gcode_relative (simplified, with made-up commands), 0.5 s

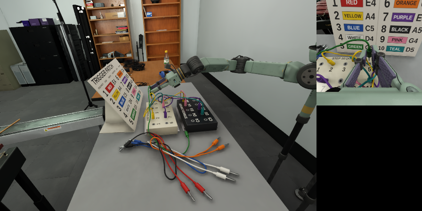R 940 26 132, 85 25 -47, 29 -96 0, 13. Base. Camera 736 732 447, 22 -84 -49, -97 -22 -6

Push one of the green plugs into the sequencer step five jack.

G91 G1 X0.0 Y0.3 Z-5.9 A0.2 B-0.3 C0.0 S0.0
